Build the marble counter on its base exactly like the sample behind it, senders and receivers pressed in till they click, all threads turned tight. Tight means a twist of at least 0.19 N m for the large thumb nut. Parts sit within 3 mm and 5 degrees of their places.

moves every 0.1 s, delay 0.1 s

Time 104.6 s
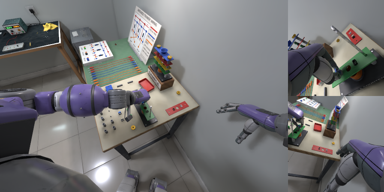C555 R581600286483599497486500599096t515488623i521606624m504606625r487607622e622526200 L499630332498596528413513452000t515463623i516441625m507455563r489457556e407568292

L500506497
hold
hold
L500503499498505503500
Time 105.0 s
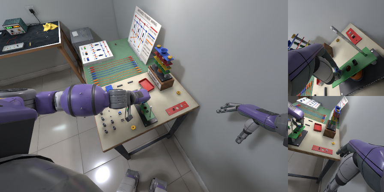C555 R581600286483599497486500599096t515488623i521606624m504606625r487607622e622526200 L499630332498596528413512452000t515463623i516441625m507455563r489457556e407568292

L500500501497509504500
L500500502497511504500
L500500502498510503500
L501499501499505503500t505470486
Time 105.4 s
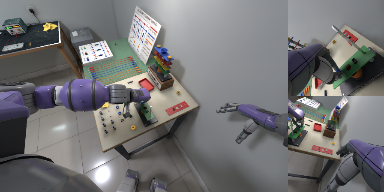C555 R581600286483599497486500599096t515488623i521606624m504606625r487607622e622526200 L499630332497596526407507464000t518463624i516441625m507455563r489457556e408564296

L501499500499499502500
hold
hold
hold
